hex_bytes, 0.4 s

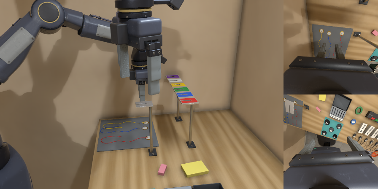R -14 158 448, 0 100 0, 50 0 -86, 110. L -14 374 850, 0 100 0, 10 0 -99, 30. Base. Camera 1331, -2 39 92, 100 4 0

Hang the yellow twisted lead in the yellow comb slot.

8008008008008008000008AD6F7C1C800800800BA0800800800
